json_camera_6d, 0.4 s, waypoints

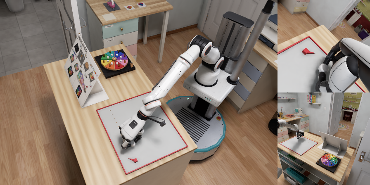R -41 295 1378, -8 67 74, -76 44 -48, 12, tips 24 42 154, 25 88 156, 9 63 90, -14 58 80, -31 59 73. Base. Camera 1267, 5 -66 -75
{"arm": {"position": [-0.041, 0.295, 1.378], "rotation": [0.644, 0.599, -0.475, -0.760, 0.438, -0.480], "gripper": 0.012, "thumb": [0.024, 0.042, 0.154], "index": [0.025, 0.088, 0.156], "middle": [0.009, 0.063, 0.090], "ring": [-0.014, 0.058, 0.080], "little": [-0.031, 0.059, 0.073]}, "base": [0.000, 0.000, 0.000]}

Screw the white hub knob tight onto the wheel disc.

{"arm": {"position": [-0.051, 0.221, 1.378], "rotation": [0.704, 0.555, -0.443, -0.706, 0.485, -0.516], "gripper": 0.000, "thumb": [0.025, 0.054, 0.150], "index": [0.027, 0.076, 0.151], "middle": [0.009, 0.064, 0.089], "ring": [-0.015, 0.061, 0.079], "little": [-0.030, 0.059, 0.072]}, "base": [0.000, 0.001, 0.001]}
